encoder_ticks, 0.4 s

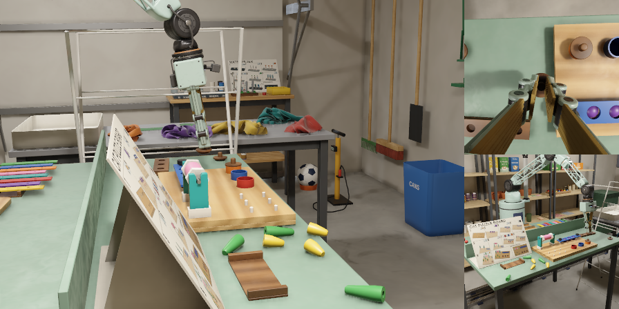R joints -11 56 77 -4 39 -156, 1003 180 110, 15 -1 -99, -18 -98 -2, 13. Torso joints 228. Base. Camera 782 -1412 396, 18 96 -20, 98 -19 -2
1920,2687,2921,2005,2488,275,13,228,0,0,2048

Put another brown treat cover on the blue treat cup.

1984,2686,2927,1999,2495,277,0,228,0,0,2048
